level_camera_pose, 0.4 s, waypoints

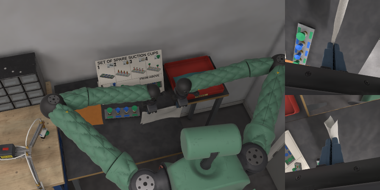R 264 1560 1004, -2 100 6, 26 7 -96, 2. L 94 1559 958, -2 100 5, 26 6 -96, 2. Base. Camera 2602, 3 82 57, 100 -4 0
R566890501498600506526507404002 L524890489498600505526506404002 B500500500

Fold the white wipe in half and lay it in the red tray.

R586890513497599511526511404000 L543890502497599511526511404001
